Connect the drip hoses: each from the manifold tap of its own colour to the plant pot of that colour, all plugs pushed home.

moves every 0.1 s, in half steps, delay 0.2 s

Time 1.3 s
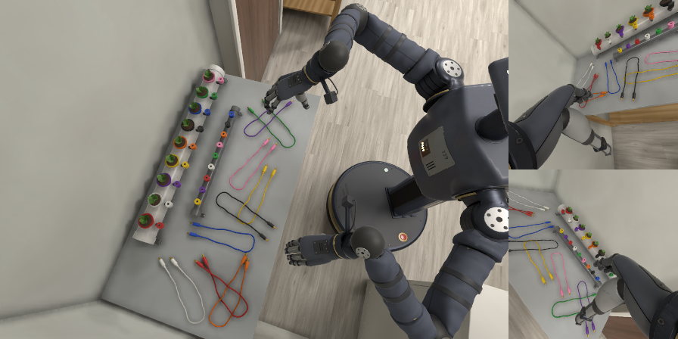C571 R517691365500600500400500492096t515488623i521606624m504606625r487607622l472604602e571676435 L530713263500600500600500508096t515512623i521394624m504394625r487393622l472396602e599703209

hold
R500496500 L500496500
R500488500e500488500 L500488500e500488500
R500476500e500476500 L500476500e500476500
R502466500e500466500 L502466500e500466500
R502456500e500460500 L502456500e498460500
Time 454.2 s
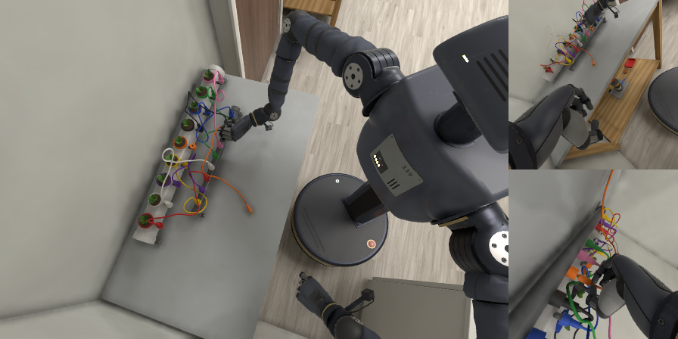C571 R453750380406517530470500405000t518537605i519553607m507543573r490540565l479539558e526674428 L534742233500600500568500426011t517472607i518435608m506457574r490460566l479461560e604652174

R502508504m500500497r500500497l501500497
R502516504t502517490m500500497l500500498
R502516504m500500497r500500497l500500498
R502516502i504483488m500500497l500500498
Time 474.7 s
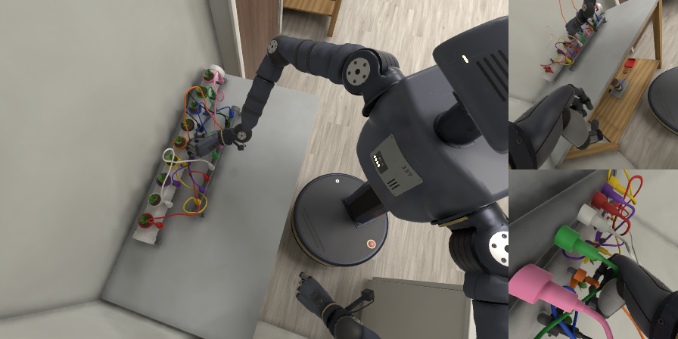C571 R424744364413517546454500411005t518533606i518562608m506544571r490541563l479539557e514683414 L534742233500600500568500426011t517472607i518435608m506457574r490460566l479461560e604652174

Rt500499500i499500500l500500502
R500498498t500501500i500499500r500500502
Rt500504500i500496500r500499502
Rt500505500i501495500
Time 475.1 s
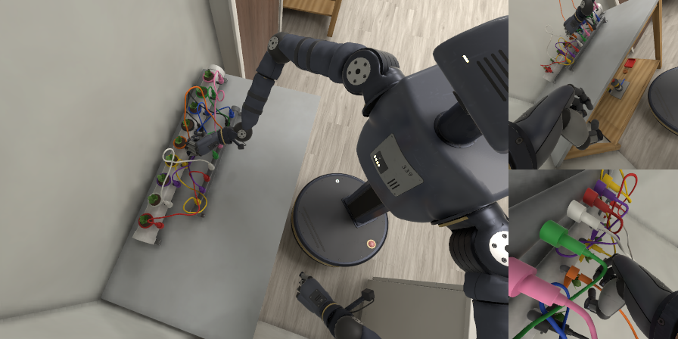C571 R424741364413517546454500411008t517531607i518563608m506544574r490541565l479539559e514682415 L534742233500600500568500426011t517472607i518435608m506457574r490460566l479461560e604652174

Ri501494500
Ri501494500
Ri500494500
Rt500502500i500494500
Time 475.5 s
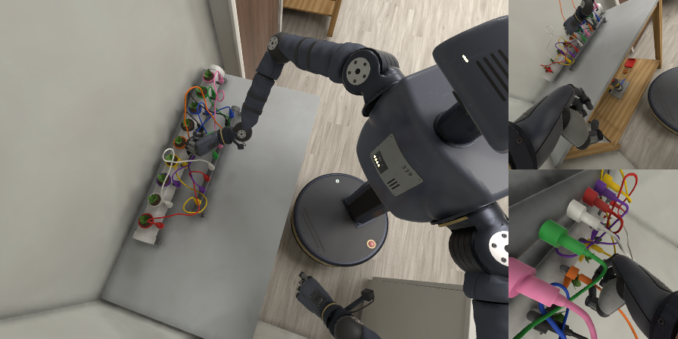C571 R424741363413517546454500411000t517535607i519557608m506544574r490540566l479539560e514682415 L534742233500600500568500426011t517472607i518435608m506457574r490460566l479461560e604652174

Rt501501498i501496497
Rt501510494i502489493m500500498r500501498l500500498
Rt502517489i504483488m500500497r500500497l501500497
Rt502519489i503482487m500500497r500500497
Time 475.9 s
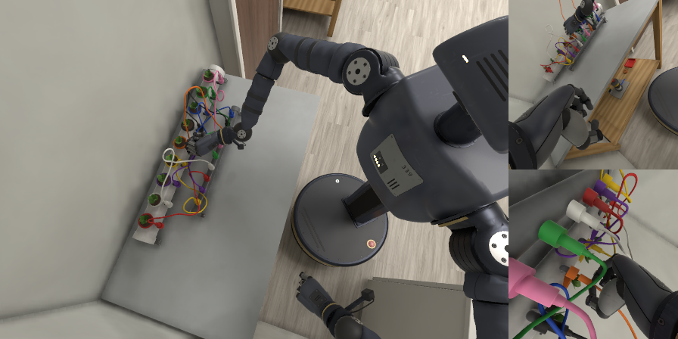C571 R424741363413517546454500411000t518536606i520554608m506544573r490540566l479539559e514682415 L534742233500600500568500426011t517472607i518434608m506457574r490460566l479461560e604652174

R502504502m500500497r500500497l501501497
R502510502m500500497r500500497
R502516504m500500497r500500497l500500498
R502516504m500500497r500500497l500500498
